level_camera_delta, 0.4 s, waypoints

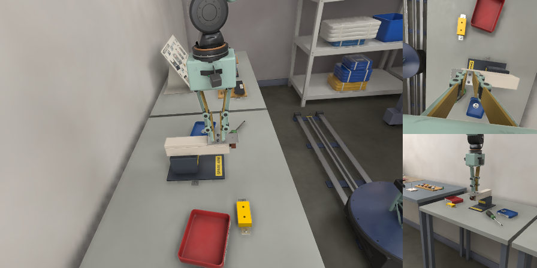R 5 405 563, 0 100 0, -100 0 6, 19. Camera 570, -7 58 81, 99 11 0

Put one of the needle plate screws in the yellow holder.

R500512500500500500501
